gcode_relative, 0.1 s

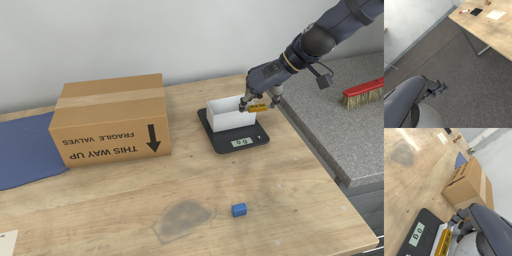R 299 -675 142, 0 -26 -97, 100 -7 2, 47, tips 15 4 125, 15 89 126, 6 44 67, -10 42 60, -21 40 55. L 437 -64 281, 0 0 -100, -100 0 0, 96, tips 15 12 123, 21 -106 124, 4 -106 125, -13 -107 122, -28 -104 102. Camera 590 -92 619, -14 -75 -65, -97 23 -5

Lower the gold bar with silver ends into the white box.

T1 G91 G1 X7.3 Y-21.6 Z0.1 A-0.8 B0.0 C1.1 S32.6
